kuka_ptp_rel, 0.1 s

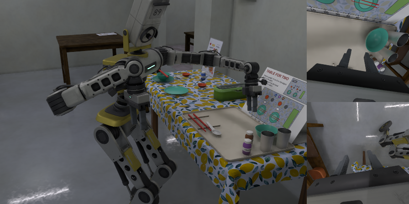R joints 118 99 -90 130 -80 112 -26, 271 -400 247, 8 -5 -100, -84 53 -10, 56. L joints 82 40 -80 73 -92 78 70, 578 217 124, 17 -22 -96, 60 -75 28, 40. Torso joints 339. Base. Camera 758 -1217 714, -43 82 -37, 89 46 -1

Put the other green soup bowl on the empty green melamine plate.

R: PTP_REL {A1 -0.01, A2 -0.06, A3 -0.01, A4 -0.04, A5 0.00, A6 0.00, A7 0.02}
L: PTP_REL {A1 -0.75, A2 -2.16, A3 -0.06, A4 -3.14, A5 -0.87, A6 -1.94, A7 1.82}
